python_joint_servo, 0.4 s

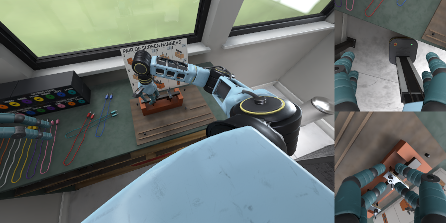R joints 52 42 -55 104 65 -103 27, 465 -186 146, 0 -1 -100, 92 40 0, 14, tips 18 -15 131, 19 15 131, -19 15 131, -19 -15 131. L joints 134 58 -105 121 -59 98 -28, 360 199 379, 0 0 -100, 0 -100 0, 112, tips 19 66 131, 19 -66 131, -19 -66 131, -19 66 131. Torso joints 743. Base. Head -36 58. Camera 109 -40 628, 42 -31 -85, -59 -81 0
right.servo_j([0.916, 0.730, -0.963, 1.822, 1.128, -1.803, 0.477])
right.gripper.move(0.014)
right.move_thumb(0.018, -0.015, 0.131)
right.move_index(0.019, 0.015, 0.131)
right.move_middle(-0.019, 0.015, 0.131)
right.move_ring(-0.019, -0.015, 0.131)
left.servo_j([2.340, 1.006, -1.831, 2.109, -1.022, 1.708, -0.483])
left.gripper.move(0.112)
left.move_thumb(0.019, 0.066, 0.131)
left.move_index(0.019, -0.066, 0.131)
left.move_middle(-0.019, -0.066, 0.131)
left.move_ring(-0.019, 0.066, 0.131)
torso.move(0.743)
base.move(0.000, 0.000, 0.000)
head.move(-0.632, 1.019)

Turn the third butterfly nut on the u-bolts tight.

right.servo_j([0.977, 0.830, -1.043, 1.876, 1.216, -1.753, -0.610])
